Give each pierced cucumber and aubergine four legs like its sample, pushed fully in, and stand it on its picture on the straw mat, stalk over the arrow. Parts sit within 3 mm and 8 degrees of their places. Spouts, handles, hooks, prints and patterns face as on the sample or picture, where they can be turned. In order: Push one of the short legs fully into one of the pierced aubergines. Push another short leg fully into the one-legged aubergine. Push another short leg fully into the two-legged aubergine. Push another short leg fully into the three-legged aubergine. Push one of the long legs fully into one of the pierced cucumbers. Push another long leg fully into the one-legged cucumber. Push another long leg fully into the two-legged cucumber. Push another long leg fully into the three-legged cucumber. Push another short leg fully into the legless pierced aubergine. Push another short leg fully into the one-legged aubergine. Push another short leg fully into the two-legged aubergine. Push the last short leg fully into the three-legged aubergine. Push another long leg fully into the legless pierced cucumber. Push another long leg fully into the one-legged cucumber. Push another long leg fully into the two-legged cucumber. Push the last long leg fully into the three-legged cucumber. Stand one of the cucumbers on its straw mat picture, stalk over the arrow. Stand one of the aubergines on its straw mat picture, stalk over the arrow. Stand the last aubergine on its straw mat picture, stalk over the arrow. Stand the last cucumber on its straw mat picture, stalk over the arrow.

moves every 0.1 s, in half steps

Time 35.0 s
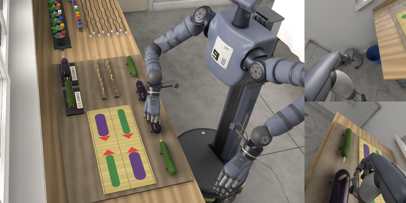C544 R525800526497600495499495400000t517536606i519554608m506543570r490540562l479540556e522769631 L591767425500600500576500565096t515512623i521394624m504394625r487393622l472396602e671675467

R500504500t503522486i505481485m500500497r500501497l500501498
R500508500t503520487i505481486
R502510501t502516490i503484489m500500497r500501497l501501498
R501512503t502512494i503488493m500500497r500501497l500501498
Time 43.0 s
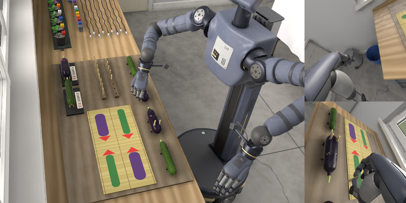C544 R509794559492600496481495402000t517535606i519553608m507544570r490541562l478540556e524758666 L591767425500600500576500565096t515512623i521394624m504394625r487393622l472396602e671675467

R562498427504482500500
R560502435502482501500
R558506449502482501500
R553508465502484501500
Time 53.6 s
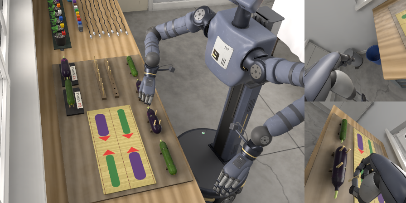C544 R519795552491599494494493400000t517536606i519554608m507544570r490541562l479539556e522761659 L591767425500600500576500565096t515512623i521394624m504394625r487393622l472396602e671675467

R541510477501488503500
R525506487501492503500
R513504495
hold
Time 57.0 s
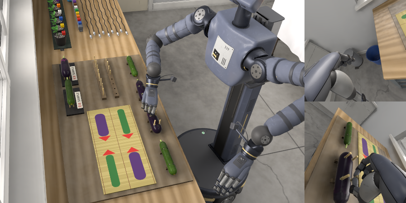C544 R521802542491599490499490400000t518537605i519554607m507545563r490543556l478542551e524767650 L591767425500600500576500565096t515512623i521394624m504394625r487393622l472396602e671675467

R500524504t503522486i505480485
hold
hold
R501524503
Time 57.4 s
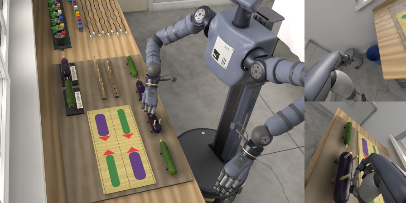C544 R521803542491599490499490401000t518537605i519554607m507545563r490543556l478542551e524767650 L591767425500600500576500565096t515512623i521394624m504394625r487393622l472396602e671675467

hold
hold
hold
R503516503t502514492i503487492
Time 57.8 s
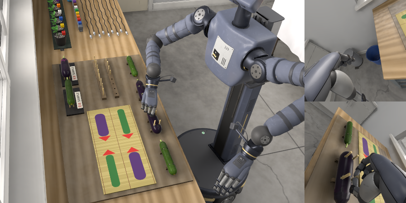C544 R521803542491599490499490400000t518537606i519554607m507545563r490543556l478542551e524768650 L591767425500600500576500565096t515512623i521394624m504394625r487393622l472396602e671675467

R503512503t500502499i500497499
R501508503501500498500t500499500i500501500
R499500502t500497500i500502500
R500494500t500495502i499504500
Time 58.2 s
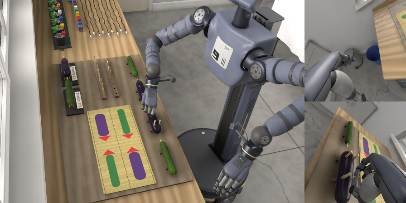C544 R521803542492599491499491400000t518535605i519556608m507545563r490543556l478542551e524768650 L591767425500600500576500565096t515512623i521394624m504394625r487393622l472396602e671675467

R500488500499500502500t500495501i499504500
R500486500t500498500i499505500m500500501r500499501l500500501
R500484500m500499505r500498503l500498503
R502478501t500501500m500499506r500497504l501497505
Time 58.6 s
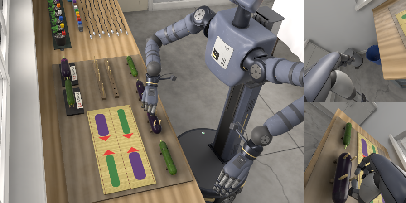C544 R521800542491599491499490400005t517532606i518561608m507544566r490542558l478541553e523767650 L591767425500600500576500565096t515512623i521394624m504394625r487393622l472396602e671675467

R502470501i500501500m499500506r500499506l501499504
R499466502m499500506r500499505l500500503
R497468501m500499505r500500504l500500503
R496476500l500500502
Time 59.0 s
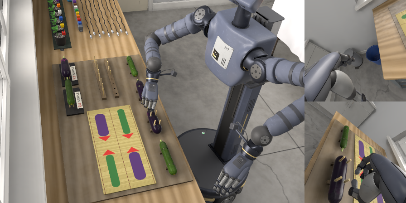C544 R521794543491599490499490400005t517533606i518562608m506543573r490540564l478540558e521765649 L591767425500600500576500565096t515512623i521394624m504394625r487393622l472396602e671675467

R494486499m500500502r500500502
R496494500l501500501
hold
hold
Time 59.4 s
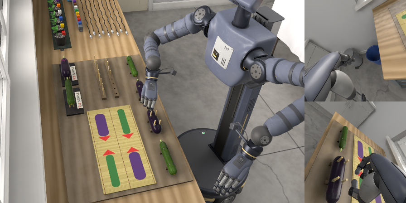C544 R520792543491599491499490400005t517533606i518562608m506543574r490540566l479540559e520764649 L591767425500600500576500565096t515512623i521394624m504394625r487393622l472396602e671675467

R490502508498506499500
R475502517498512499500l500499500
R455504532499520497500
R439506543497530497500
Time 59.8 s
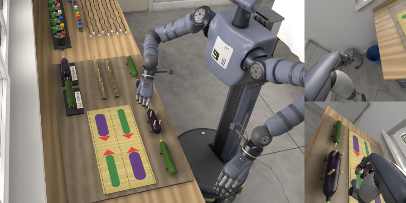C544 R513793547491599491487489401005t517533606i518562608m506543574r490540566l479539559e521763653 L591767425500600500576500565096t515512623i521394624m504394625r487393622l472396602e671675467

R428506548497536497500
R424506551497536497500
R421506552498536495500
R421508552498538495500
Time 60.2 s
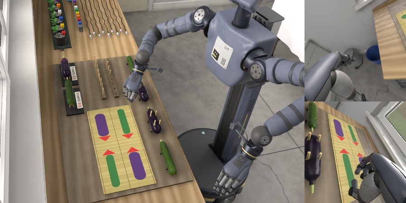C544 R496794558492599491460488409005t517533606i518562608m506543574r490540566l479539559e524761662 L591767425500600500576500565096t515512623i521394624m504394625r487393622l472396602e671675467

R421508552497538497500e508486532
R423506553497538497500
R423506553499538497500
R423506553499536497500
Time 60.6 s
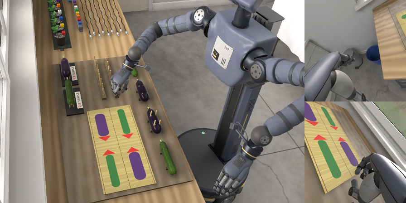C544 R481795569493599491439488422005t517533606i518562608m506543574r490540566l479539559e525759668 L591767425500600500576500565096t515512623i521394624m504394625r487393622l472396602e671675467

R423508553497536497500
R423508553497538497500
R427508550499536497500
R434512545499532497500
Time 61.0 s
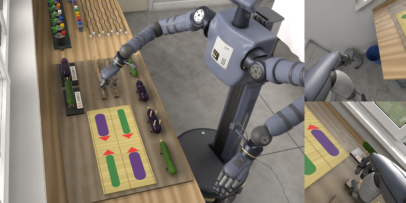C544 R463798581493599491418490444005t517533606i518562608m506543574r490540566l479539559e526758669 L591767425500600500576500565096t515512623i521394624m504394625r487393622l472396602e671675467

R450520532499524497500
R467528520498516499500
R485532509500508500500
R497532501
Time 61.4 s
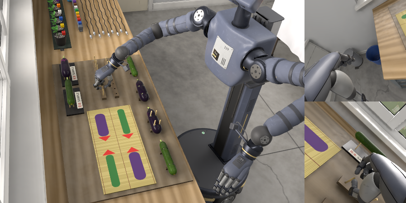C544 R457804585494599491412490453005t517533606i518562608m506543574r490540566l479539559e526760668 L591767425500600500576500565096t515512623i521394624m504394625r487393622l472396602e671675467

R501524498
R501516498
hold
hold
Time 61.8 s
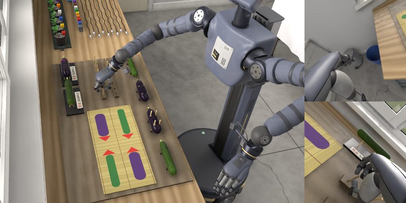C544 R457807585494599492412490453005t517533606i518562608m506543574r490540566l479539559e527762667 L591767425500600500576500565096t515512623i521394624m504394625r487393622l472396602e671675467

hold
R501498503
R501496503
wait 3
Rt500505500i500495500
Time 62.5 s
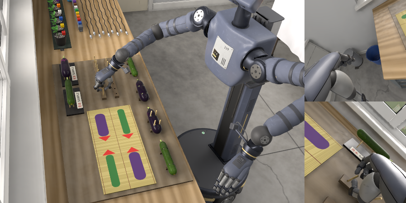C544 R457806585494599492412490453005t517533606i518562608m506543574r490540566l479539559e527761667 L591767425500600500576500565096t515512623i521394624m504394625r487393622l472396602e671675467

hold
hold
Ri501495500
Ri501495500
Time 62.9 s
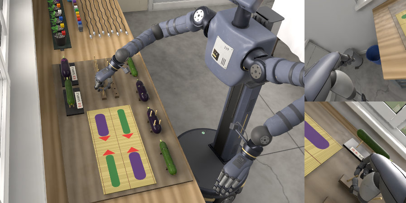C544 R457806585494599492412490453000t517537606i519557608m506543574r490540566l479539559e527761667 L591767425500600500576500565096t515512623i521394624m504394625r487393622l472396602e671675467

Rt500496500i501495500
Rt500499499i500499499
Rm500500498r500500498l500501499
Rt501503499i500500499m500500497r500500497l500501498
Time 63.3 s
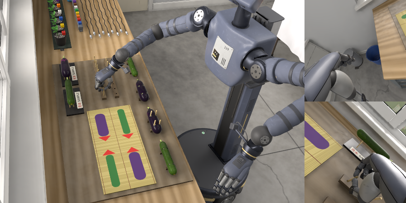C544 R457806585494599492412490453000t517535606i519554608m506544574r490540566l479539559e527761667 L591767425500600500576500565096t515512623i521394624m504394625r487393622l472396602e671675467

Rm500500497
Ri500499500m500500498r500501498l501500498
Rm500500498
Rt500501500
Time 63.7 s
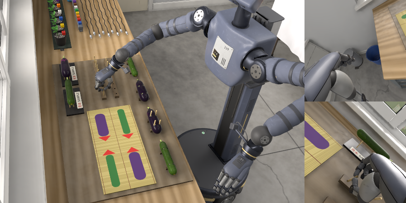C544 R457806585494599492412490453000t518537606i519554608m506544570r490541563l479540557e527761667 L591767425500600500576500565096t515512623i521394624m504394625r487393622l472396602e671675467

Rr500500499
hold
hold
R500494500
R500484500
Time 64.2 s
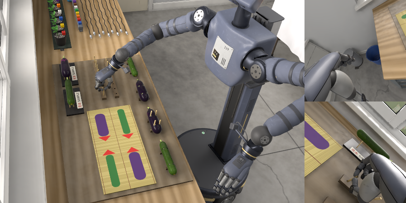C544 R457805585494599492412490453000t518536606i519554608m506544570r490541562l479540556e527761667 L591767425500600500576500565096t515512623i521394624m504394625r487393622l472396602e671675467

R502468501500498500500
R508456497500494500500
R522450486500488500500
R535450472500480500500
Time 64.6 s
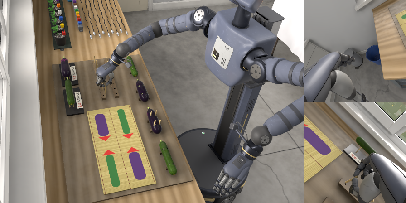C544 R460796583494599491416490447000t518536606i519554608m506544570r490541562l479540556e526758669 L591767425500600500576500565096t515512623i521394624m504394625r487393622l472396602e671675467

R546460451500478500500e486488492
R555478431502478501500
R559490417502478501500
R562496412500480500500
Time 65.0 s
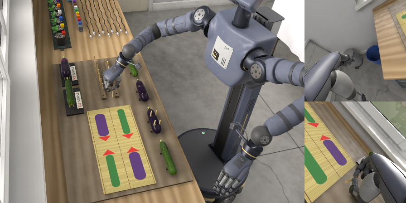C544 R472791567495599491426490434000t518536606i519554608m506544570r490541562l479540556e523759663 L591767425500600500576500565096t515512623i521394624m504394625r487393622l472396602e671675467

R563498410500480500500
R563500410501480498500
R562498412500480500500
R562500412500480500500
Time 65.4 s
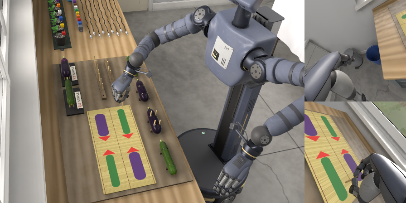C544 R486791548496600491436490424000t518536606i519554608m506544570r490541562l479540556e521764650 L591767425500600500576500565096t515512623i521394624m504394625r487393622l472396602e671675467

R562498412502480501500
R563498410502480501500
R563498410500480500500e496506426
R562500412500482500500e499502425
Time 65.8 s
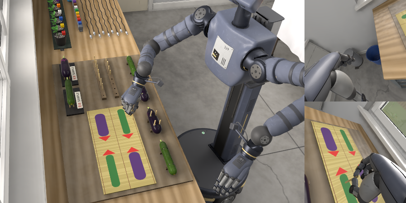C544 R498791531497600492447491416000t518536606i519554608m506544570r490541562l479540556e520766633 L591767425500600500576500565096t515512623i521394624m504394625r487393622l472396602e671675467

R562498412500482500500
R564498412500480500500
R562498412500480500500
R562498412499480502500
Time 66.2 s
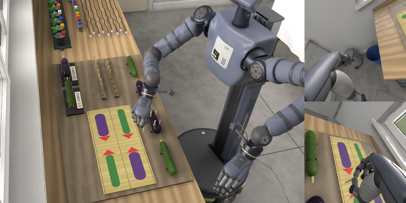C544 R512791512498600492460492409000t518536606i519554608m506544570r490541562l479540556e521766616 L591767425500600500576500565096t515512623i521394624m504394625r487393622l472396602e671675467

R563498410499480502500
R562498412500480500500
R562498412500482500500
R564498412500480500500e516468422
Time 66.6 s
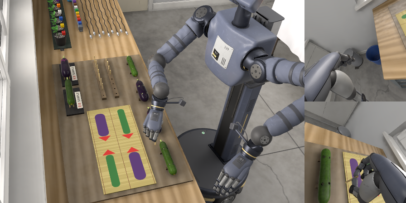C544 R526791492499600492474492404000t518536606i519554608m506544570r490541562l479540556e526764597 L591767425500600500576500565096t515512623i521394624m504394625r487393622l472396602e671675467

R564498417500478500500e500444428
R562502425500478500500e497434435
R559506443500476500500e501442445
R554508459500476500500e503450460
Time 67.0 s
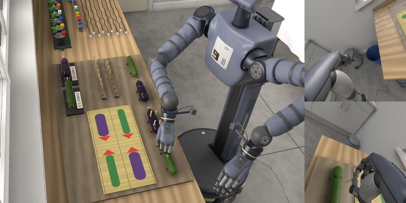C544 R541792475500600493493493400000t518536606i519554608m506544570r490541562l479540556e527751582 L591767425500600500576500565096t515512623i521394624m504394625r487393622l472396602e671675467

R541508477500480500500e503468473
R527504488498486499500e502482486
R513502495
R503500499500498500500
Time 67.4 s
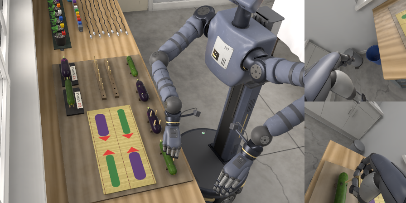C544 R546792472501600493502493400000t518536606i519554608m506544570r490541562l479540556e528746578 L591767425500600500576500565096t515512623i521394624m504394625r487393622l472396602e671675467

hold
hold
R501506503
R503512503e497496501
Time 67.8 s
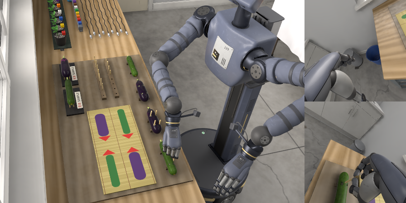C544 R546793473501600493502493400000t518536606i519554608m506544570r490541562l479540556e528747578 L591767425500600500576500565096t515512623i521394624m504394625r487393622l472396602e671675467

R503516503e496492500
R502516501e496492500
R500516500
R500514500
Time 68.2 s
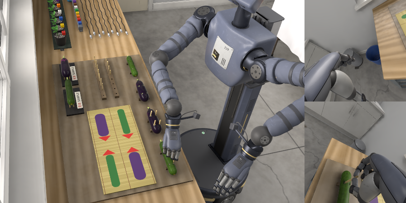C544 R547797473501600493502493400000t518536606i519554608m506544570r490541562l479540556e527745578 L591767425500600500576500565096t515512623i521394624m504394625r487393622l472396602e671675467

R500510500
R500508500
hold
hold
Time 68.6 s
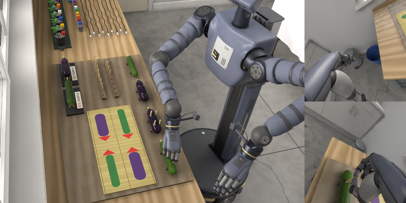C544 R547798472501600493502493400000t518536606i519554608m506544570r490541562l479540556e528746578 L591767425500600500576500565096t515512623i521394624m504394625r487393622l472396602e671675467

hold
R499500502t500507496i501493496
R499502502t501515491i503487491m500500499r500501499l500501499
R499504502t503522486i505481486m500500497r500501498l500501498
R499508502t503522486i505480485r500500497
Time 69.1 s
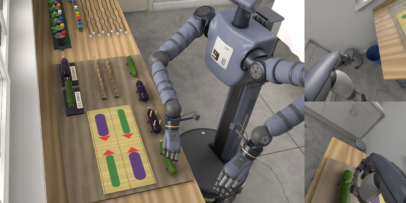C544 R547799473501600493502493400000t517538606i519553607m506544568r490541561l479540555e528747578 L591767425500600500576500565096t515512623i521394624m504394625r487393622l472396602e671675467

R499510502t503518489i504483488m500500497r500500497l500501498
R499512502t502514492i503486491m500500497l500501498
R499514502t502515490i503485489m500500497r500501497l500501498
R499514502t503518489i504483488m500501498l500501498
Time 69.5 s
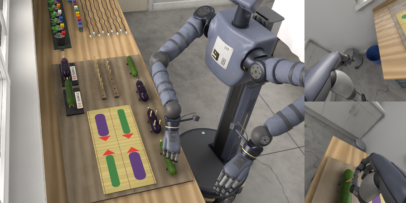C544 R547800473501600493502493400000t517538606i519553608m506544564r490542558l478542553e528748578 L591767425500600500576500565096t515512623i521394624m504394625r487393622l472396602e671675467

R499516502t503520487i504481486m500501498
R499520502t503522485i504480484r499501499l500500499
R498522504502500501500
R497522503
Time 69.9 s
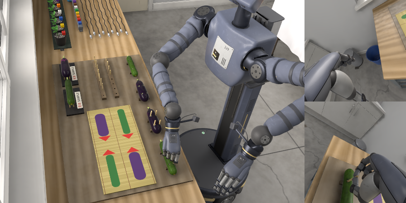C544 R547802473500600492502492400000t517538606i519553607m506545563r490543556l478542551e529748578 L591767425500600500576500565096t515512623i521394624m504394625r487393622l472396602e671675467

R497520503
R498522504502500501500
hold
hold
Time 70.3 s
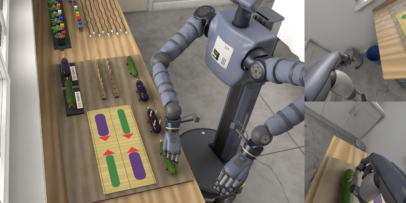C544 R547802473500600492502492400000t517538605i519554607m506545563r490543556l478542551e529749578 L591766425500600500576500565096t515512623i521394624m504394625r487393622l472396602e671675467

hold
R496520505t502512493i502488493
R497516503t500500501i500499500
R497510501t500498500i500501500
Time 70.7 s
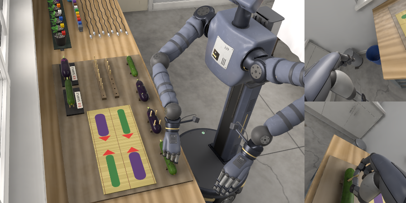C544 R547803473500600492502492400000t518538605i519554607m506545563r490543556l478542551e529749579 L591767425500600500576500565096t515512623i521394624m504394625r487393622l472396602e671675467

R500498500498500499500t500497500i500503500
R502490501t500495501i500504500
R502484501t500495501i499506500m500499503r500499502l500499501
R501478503t500498500i499505500m500499507r501497503l501498505
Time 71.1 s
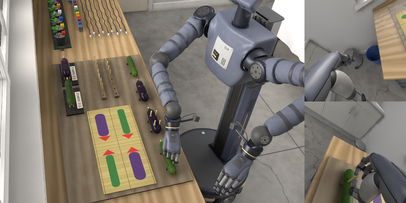C544 R547801473500600492502492400004t517533606i519559607m506544564r490542557l478541552e528749579 L591767425500600500576500565096t515512623i521394624m504394625r487393622l472396602e671675467

R497476507499502502500t500499500m500499508r500498506l500499503
R484474521499506502500m500500506l501498504
R468476541500510500500m500500505r500500503l501498503
R451486564500516500500r500500502e455496561
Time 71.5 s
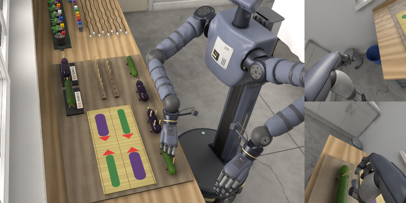C544 R542796479499600491497491400005t517533606i518561607m506543573r490540562l479539557e523747584 L591767425500600500576500565096t515512623i521394624m504394625r487393622l472396602e671675467

R442496579500520500500r500500502l500500502e453500575
R436500588500522500500r500500502l500500502
R436502588500522500500m500500501r500500502
R434502587499522502500r500500502l501500501
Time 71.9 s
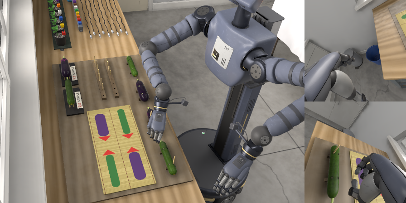C544 R528796498497600491480490402005t517533606i518561607m506543574r490540565l478538559e514749602 L591767425500600500576500565096t515512623i521394624m504394625r487393622l472396602e671675467

R434502587499522502500
R436502588500522500500e480500588
R436502588500522500500e483494587
R434502587500522500500e489494587
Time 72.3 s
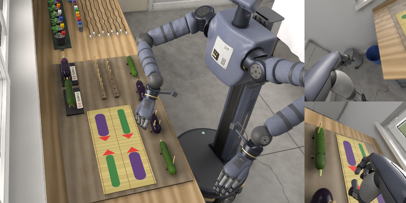C544 R514796517495599490464489407005t517533606i518561607m506543574r490540566l479539559e509749621 L591767425500600500576500565096t515512623i521394624m504394625r487393622l472396602e671675467

R434504587500522500500e494496585
R434502587499524502500e500494583
R434502587499524502500e503490580
R436502588500522500500
